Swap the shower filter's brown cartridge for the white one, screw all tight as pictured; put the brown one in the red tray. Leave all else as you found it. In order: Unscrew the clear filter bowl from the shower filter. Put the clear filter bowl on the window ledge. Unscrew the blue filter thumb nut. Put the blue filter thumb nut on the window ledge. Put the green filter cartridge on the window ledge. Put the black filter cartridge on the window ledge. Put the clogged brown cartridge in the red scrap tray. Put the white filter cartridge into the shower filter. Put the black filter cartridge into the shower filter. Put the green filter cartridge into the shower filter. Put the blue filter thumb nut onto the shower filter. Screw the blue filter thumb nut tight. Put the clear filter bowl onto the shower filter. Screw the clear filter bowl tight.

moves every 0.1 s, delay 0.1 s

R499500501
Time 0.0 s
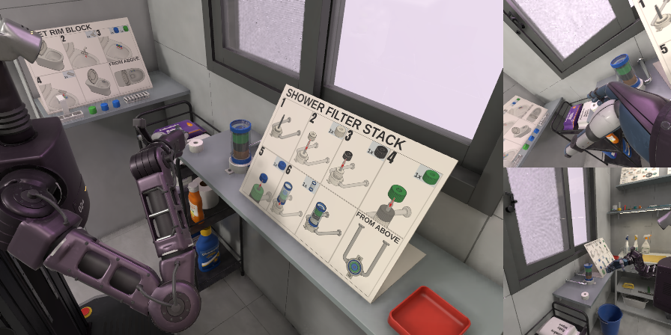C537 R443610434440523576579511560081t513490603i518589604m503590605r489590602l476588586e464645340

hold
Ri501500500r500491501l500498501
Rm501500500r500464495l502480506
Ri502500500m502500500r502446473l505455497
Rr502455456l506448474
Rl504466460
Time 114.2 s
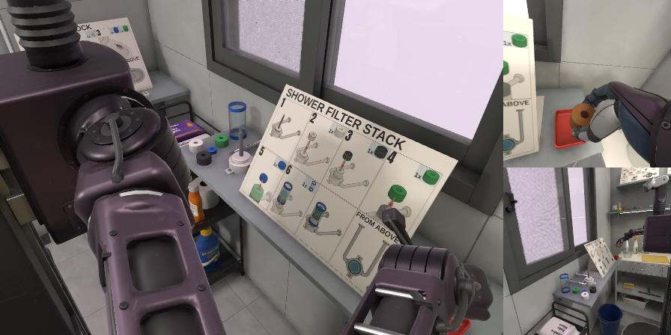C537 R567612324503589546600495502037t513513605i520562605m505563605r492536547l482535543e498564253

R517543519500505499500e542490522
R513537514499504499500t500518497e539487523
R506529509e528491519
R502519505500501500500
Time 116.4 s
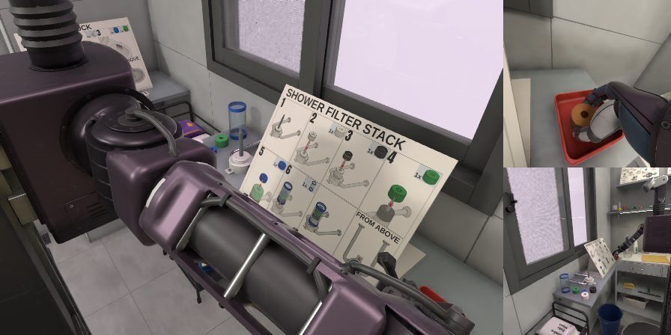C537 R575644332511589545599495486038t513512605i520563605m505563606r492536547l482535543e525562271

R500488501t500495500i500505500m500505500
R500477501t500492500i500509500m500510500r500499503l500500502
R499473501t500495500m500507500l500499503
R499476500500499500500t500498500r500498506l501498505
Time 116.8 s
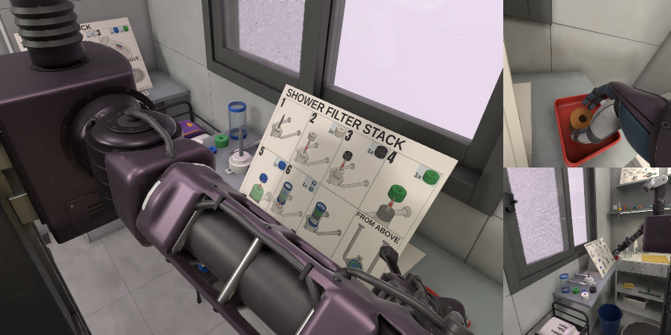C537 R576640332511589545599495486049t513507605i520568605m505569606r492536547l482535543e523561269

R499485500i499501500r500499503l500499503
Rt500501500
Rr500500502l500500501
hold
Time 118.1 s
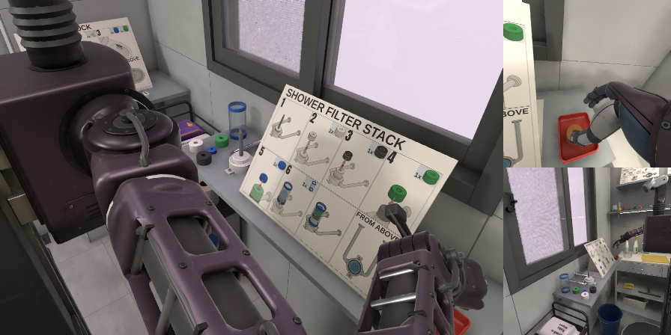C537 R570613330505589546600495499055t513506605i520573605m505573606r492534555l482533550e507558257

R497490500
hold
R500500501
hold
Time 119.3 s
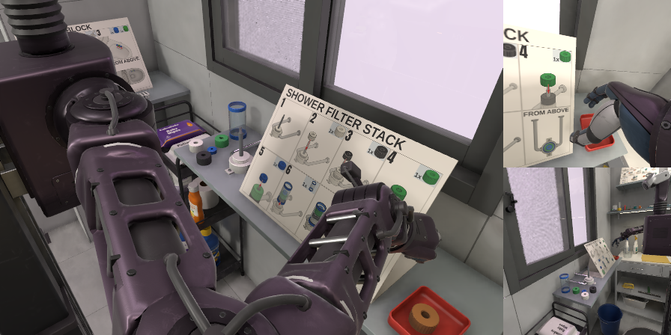C537 R556607345503589546600495504055t513506605i520573605m505573606r492534555l482533550e493556269

B500563500
B500567500
B500568501
B500569501
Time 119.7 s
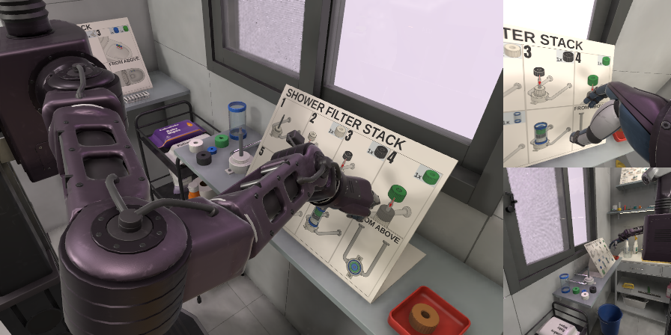C537 R539607367503589546600495504055t513506605i520573605m505573606r492534555l482533550e476556290

B500567500
B500563500
B500559500
B500555500
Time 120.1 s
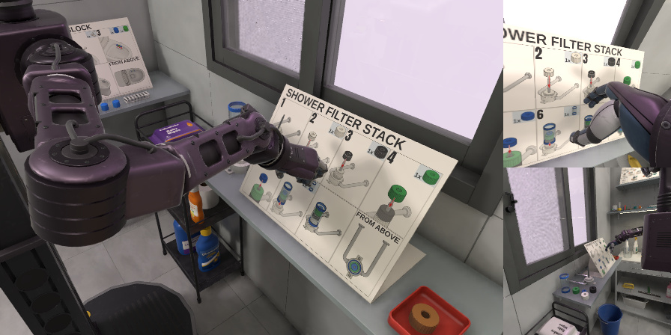C537 R521607390503589546600495504055t513506605i520573605m505573606r492534555l482533550e458556313

B500547500
B500539500
B500531500
B500521500
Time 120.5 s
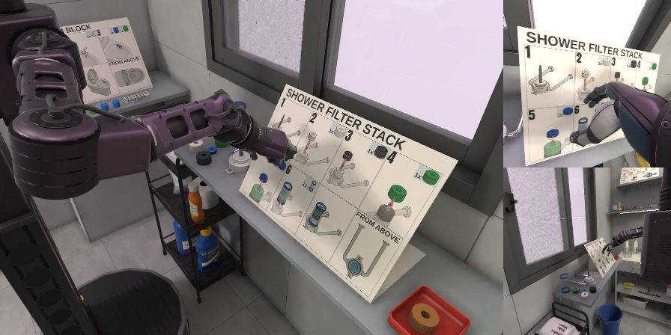C537 R509607406503589546600495504055t513506605i520573605m505573606r492534555l482533550e445556330

B500511500
hold
hold
hold
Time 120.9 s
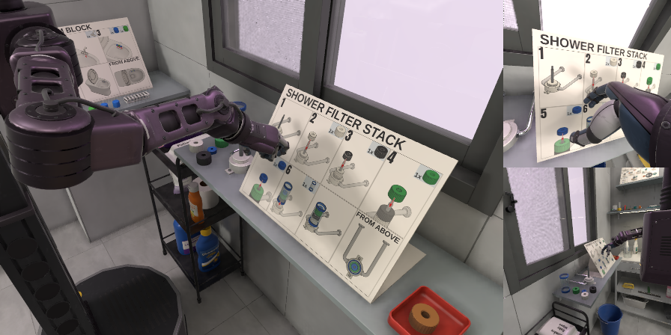C537 R506607409503589546600495504055t513506605i520573605m505573606r492534555l482533550e442556335

hold
hold
R490498514500497500500t500491500i500510500m500509500
R481497527500494500500
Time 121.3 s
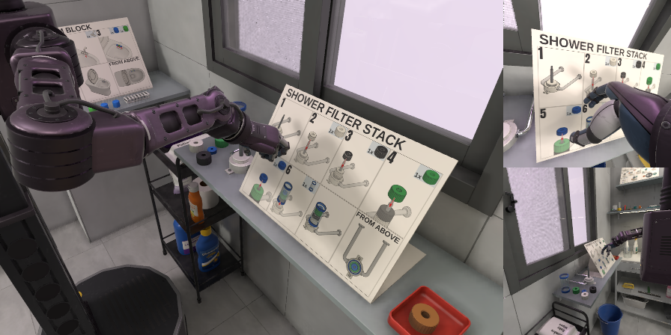C537 R506607409503589546600495504055t513505605i520573606m505573606r492534555l482533550e442556334

R472498540500489500500
R466500549500485500500
R463502553500482500500
R462505553500480500500
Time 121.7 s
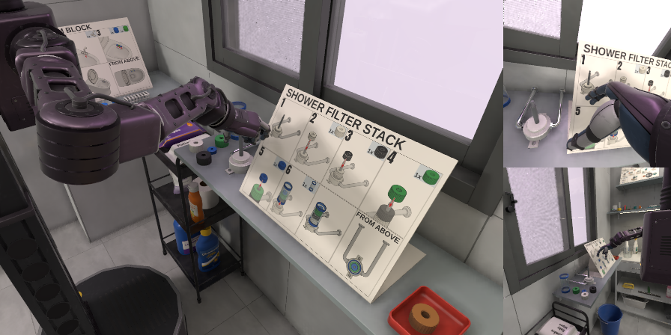C537 R494606426495589546598494521073t513497605i520582606m505582606r492534555l482533550e448557338

R462507553500477500500
R463509553500476500500
R463511553500477500500
R463513553500477501500e537507544
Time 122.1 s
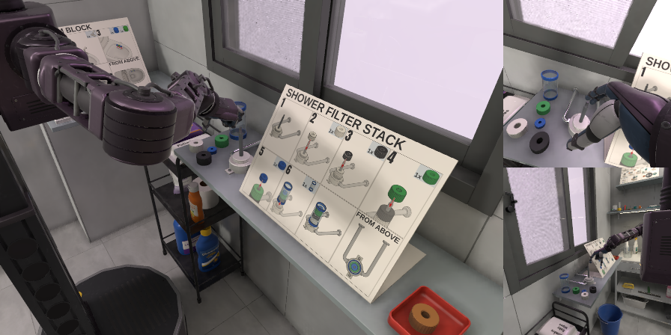C537 R478609448481589541585494552073t513497605i520582606m505582606r492534555l482533550e462558349

R463517552500478501500e535508551
R465522550500479500500e531510555
R468528544500482500500
R473532538500485500500
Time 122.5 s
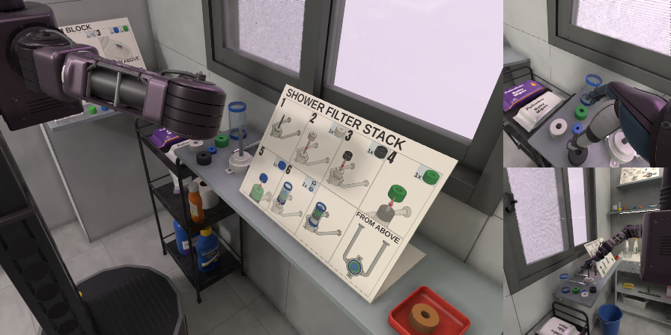C537 R462618469468589533565495576073t513497605i520582606m505582606r492534555l482533550e477562371

R482531525501490500500
R491527513501494499500
R496520504500497499500
R499512501500499500500
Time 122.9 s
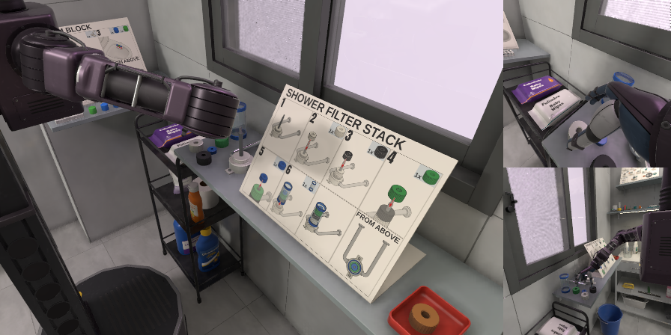C537 R455630478464589529554495584073t513497605i520582606m505582606r492534555l482533550e481571386

hold
R500501500
hold
hold
R500510501t500504500i500496500m500496500
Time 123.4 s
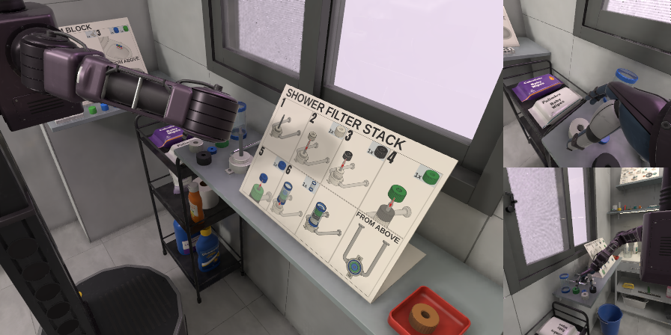C537 R455632478464589529554495584073t513497605i520582606m505582606r492534555l482533550e481573386

R501521501
R501524501i500496500
R500522501t500503500i500496500m500496500
R499518501t500503500i500496500m500496500
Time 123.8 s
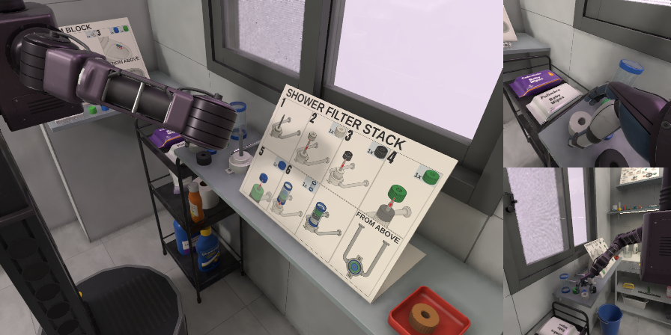C537 R456640478464589529554495584065t513501605i520578606m505578606r492534555l482533550e480577387

R499514500i500496500m500496500
R499507500t500503500i500496500m500495500e500501502
Rt500503500i500496500m500495500e501497502
R500499501500499500500t500503500i500496500m500495500
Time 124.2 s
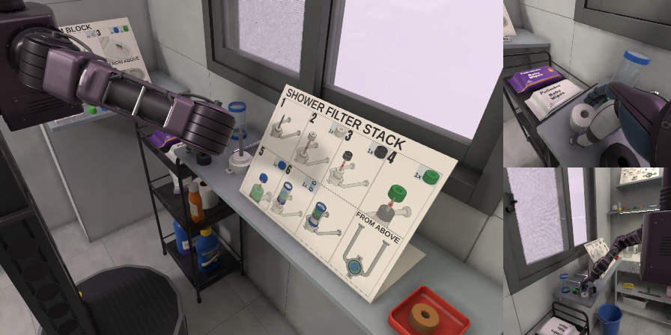C537 R456645478464589529554495584057t513504605i519573606m505573606r492534555l482533550e479580388

R499500500t500503500i500496500m500495500
Rt500503500i500496500m500495500
R499500500500499499500t500503500i500496500m500494500
Rt500503500i500495500m500494500
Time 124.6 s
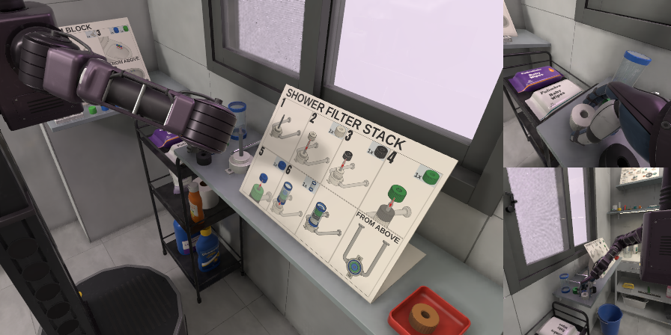C537 R456645478464589528553495585048t513507605i519568606m505567606r492534555l482533550e480580388

R499499501500499500500t500503500i500495500m500494500
Rt500503500i500495500m500494500
Rt500499500i500495500m500499500
Ri500494500
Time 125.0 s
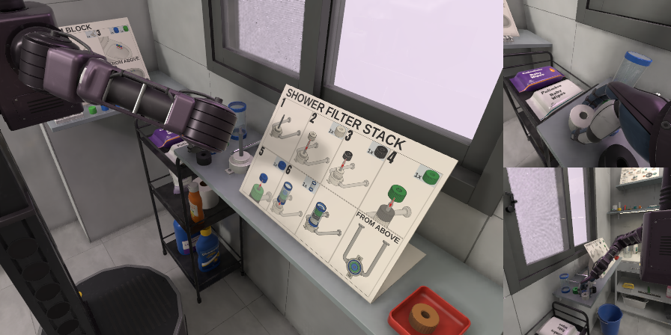C537 R456645478463589528552495585040t513509605i519562606m505561606r492534555l482533550e480579388

Ri500494500m500500499
Rt500505500i500498500m500496499
Rt501512499i500498499m500494498r500500498l500500498
Rt501516498i500497498m500493498
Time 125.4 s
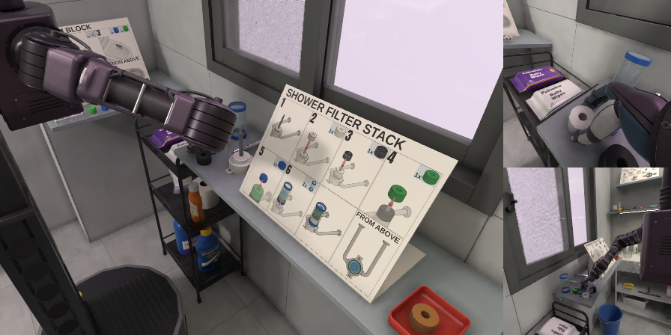C537 R456645478463589528552495585040t513507605i520559606m505560605r492534555l482533550e480579388

R499500500500499500500t501514498i500495498r500500497
R499499500i499493499m500492498l501500498
R499494500r500500498
R500487500500501500500r500500498l500500498
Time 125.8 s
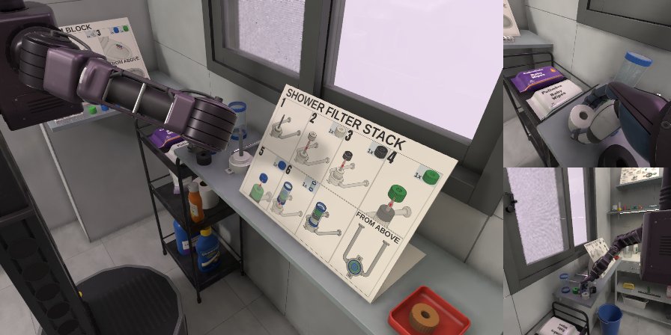C537 R456644478463589528551495586038t513509604i520560605m505559605r492534552l483533548e480579388

R504473497500508500500
R510460492500517500500r500500498l500500498
R518453485500527500500t501515499r500500498
R526453480500535500500t501517498i499493498m500492497r499500498l500501498e497484478
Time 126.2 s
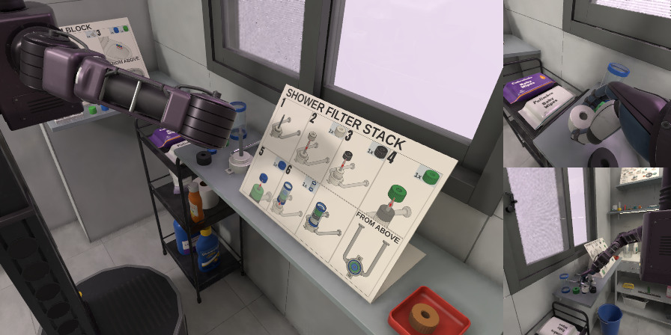C537 R460632476468589534565495576037t513509604i520559606m505559605r492534550l482533546e480575384

R531457476500540500500t501518498i499492498m500491497r499501498
R534461475500541500500t501519498m499490497
R532469477499537500500l500501499
R529476480499532500500r500501499l500501499e505476504
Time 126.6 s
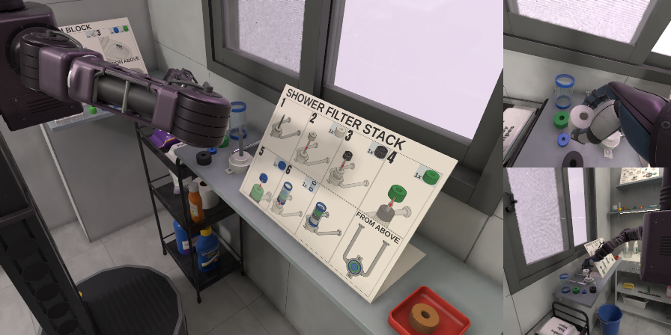C537 R474614466491588546596495529037t513509605i520559605m505559605r491534548l482534544e479569376

R526482483499526500500e508456508
R525485484500522500500
R526491483499519499500e501458505
R526499482499517500500e499469503
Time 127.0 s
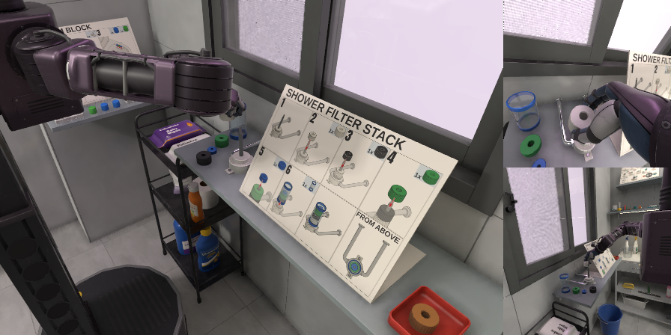C537 R485607459507588546600496493037t513509605i519559605m505559605r492535547l482535543e481556378

R520505487499513500500e500484501
R509510494499507500500e501498504
R502508499500503499500t500516498i500493498m500492497r500501499e501501506
Rt500513499i500495499m501493498
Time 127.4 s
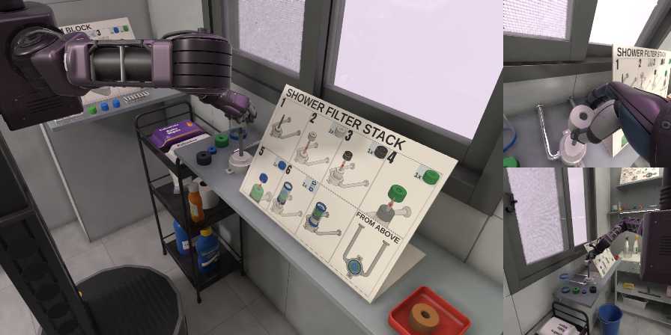C537 R493610454514589544598495479037t513509605i520559605m505559605r492535547l482535543e481548379

hold
R499499500499500500500m500493498
R499500500
hold
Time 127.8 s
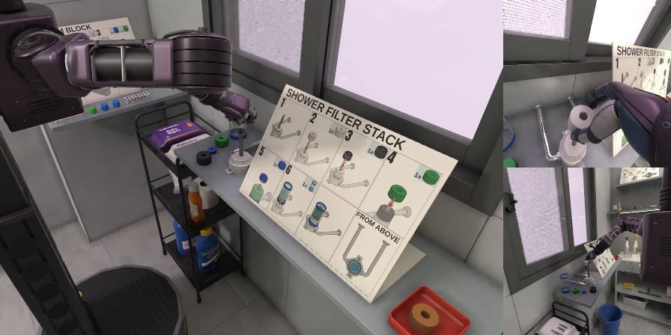C537 R493610454515589543597495478038t513509605i520559605m506559606r492536547l482535543e481548380

R499501501
R500503501
R500507500
R499511500
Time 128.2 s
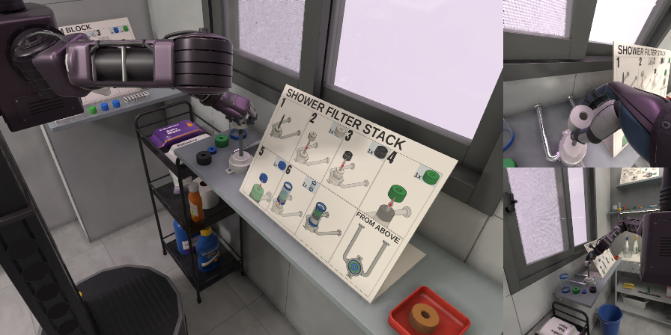C537 R493611454515589543597495478037t513509605i520559605m505559606r492536547l482535543e481548380

R499516500
R499520501
R499525501
R499531501
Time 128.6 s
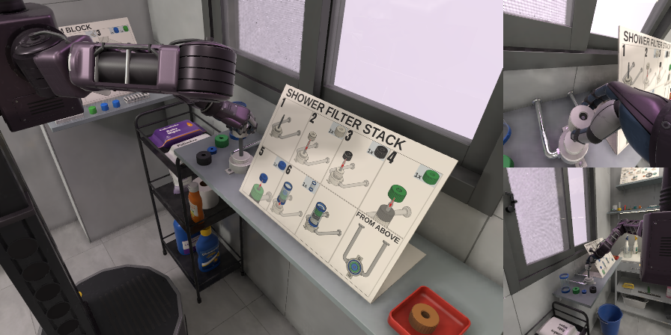C537 R493618454515589543597495478037t513509605i520559605m505559606r492536547l482535543e482552382

R499533501
R499530501e499528498
R499523500e497526496
R499516500t502514499e498516497
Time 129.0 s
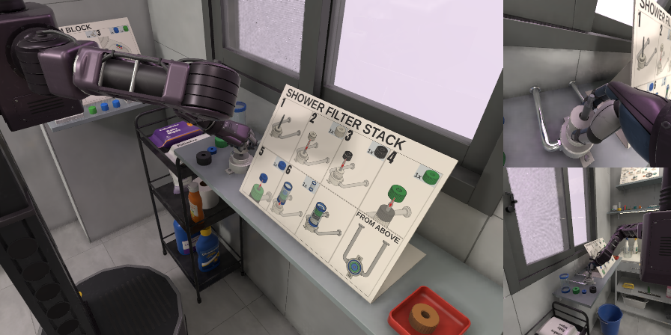C537 R493631454514589543597495478037t512509605i520559605m505559606r492536547l482535543e482561384

R499509501
hold
hold
hold
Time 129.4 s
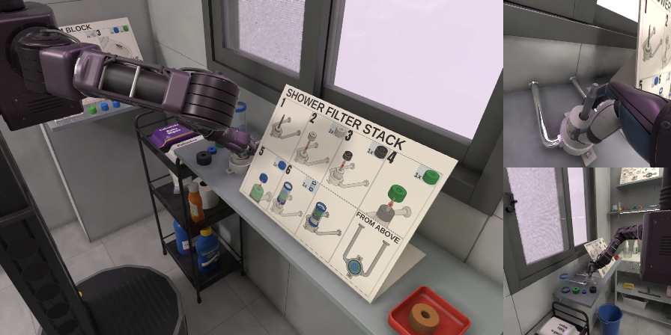C537 R493635454515589543597495478037t513509605i520559605m505559606r492536547l482535543e482566384

Rt501506500i499497500m500496499
Rt500499500i500501500m500501500
R499500501500501500500t500498500i500502500m500503500
Rt500496500i500505500m500505500
Rt500490499i500516499m500516499r500499502l500499502
R499497500t500485499i500521500m500522500r500499503
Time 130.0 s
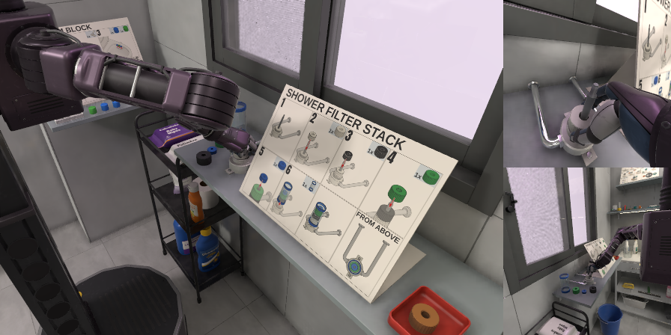C537 R493635454515589543597495477044t513506605i520563606m505563606r492536547l482535543e482566385

R499486500500501500500t500491500m500517500r500498506l501498505
R499472501500500500500t500497500r500500504l500500503
R497460504500495500500t500502500r500500502l500500503
R493454508500490500500t500502500r500500502l500500501e497476485
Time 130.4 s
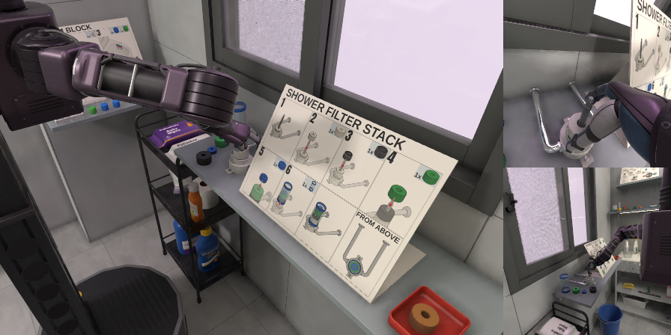C537 R493627454515589543597495477074t513495605i520582606m505582606r492534552l482534547e482563383

R482460518500485500500l500500501e500478498
R469473526499482500500l500500501
R459497523499479500500r500500502
R454519514499478500500l501499502
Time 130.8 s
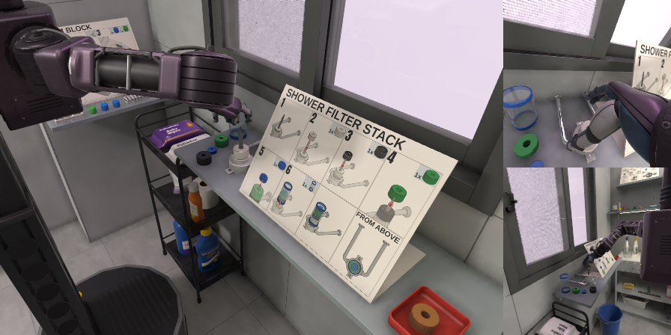C537 R484613462505589545600495500073t513496604i520582606m505582606r492534553l481534549e482555382

R457532501500481500500e501519505
R463535493500484500500l501500501e498523499
R474530491500489500500l501500500e496523493
R484524494500493500500e495522491
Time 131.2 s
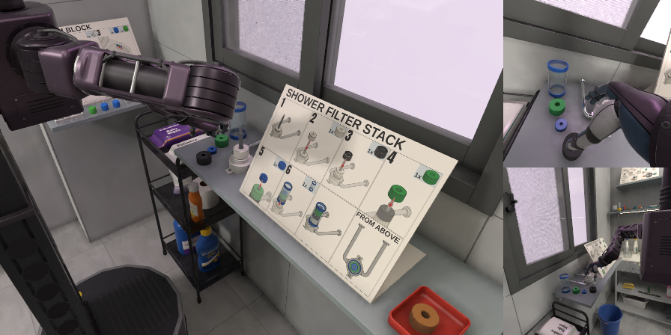C537 R467626462493590544596495526073t513496604i520582606m505582606r492534555l482533550e482562385

R493517497e496515494
R497510499
hold
R499501501
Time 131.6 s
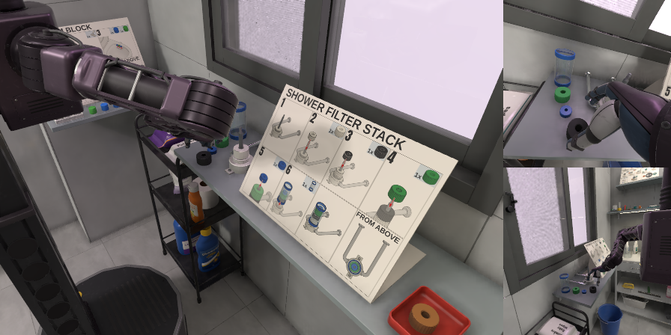C537 R464632460492590544595495530073t513496604i520582606m505582606r492534555l483533550e481569383

hold
hold
R499510501t500505500i500496500m500496500e498509498
R498520501e496518498
R497524500t500505500i500496500m500496500
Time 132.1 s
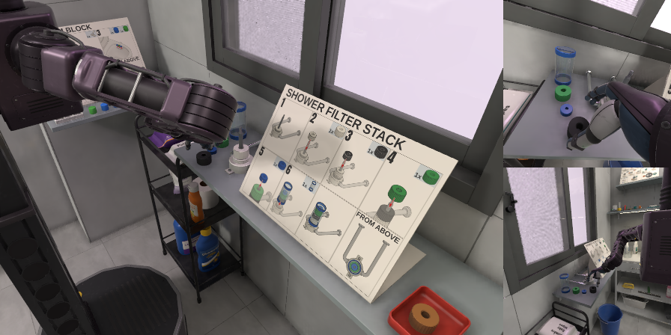C537 R464635461491590544595495530069t513499605i520580606m505580606r492534555l483533550e481571383

R498522500t500505500i500496500m500496500
R499518500t500505500m500495500
R499513501t500505500i500496500e497509498
R499507500t500504500i500496500m500495500e496508496
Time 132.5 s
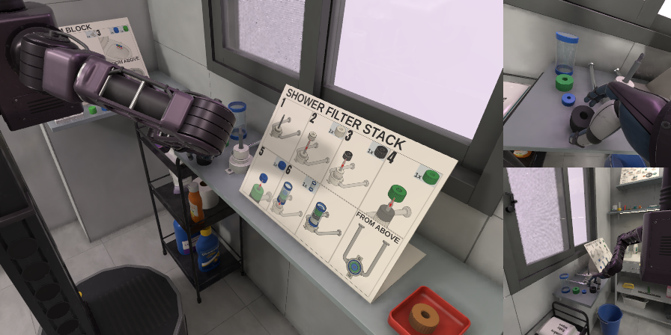C537 R464644460491590544595495530058t513505605i520575606m505575606r492534555l483533550e479577384

Rt500504500m500495500e497505494
R499500500500499500500t500504500i500496500m500495500
Rt500504500i500496500m500495500
R500500501500499500500t500504500i500496500m500495500
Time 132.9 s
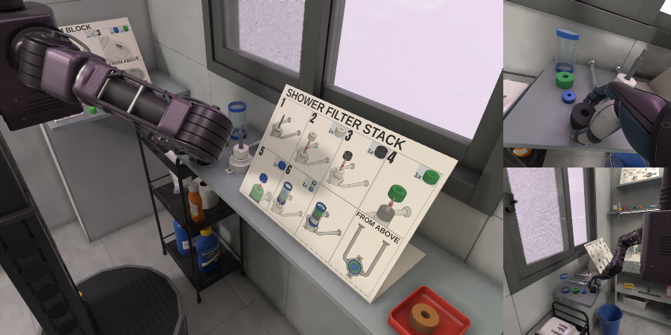C537 R463645460491590544595495530049t513509605i520571606m505569606r492534555l483533550e478580383

Rt500504500i500496500m500495500
Rt500504500i500495500m500494500
R499499500500499500500t500504500i500495500m500494500
Rt500499500i500495500m500500499
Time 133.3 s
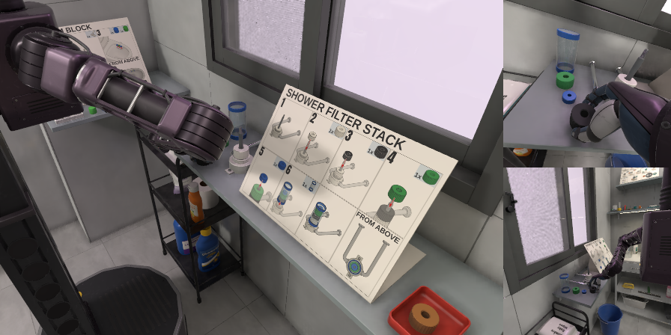C537 R464645460491590544595495531040t513512605i520566606m505565606r492534555l483533550e478579382

Ri500494500
R499500501t500504500i500498500m500496499
Rt500512499i499496499m500493499r500500499l500500499
Rt501516498i499496499m500492499r500500497l500500498
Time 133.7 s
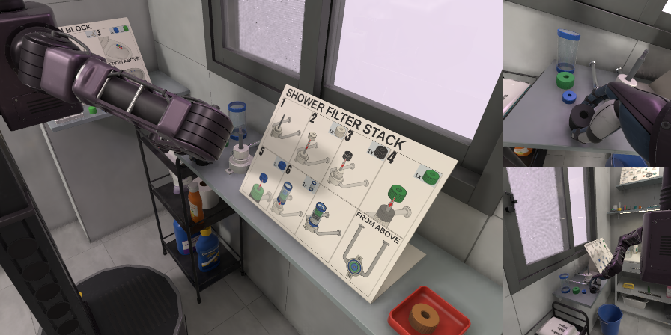C537 R464645460490589544595495532040t513511605i520563606m505563605r492534555l483533550e478579382

Rt501512498m500495499
R499499501t501513498i500495499m500494498l500500498
R499494501i500494499m500493498r500500498l500500498
R500486500r500500498
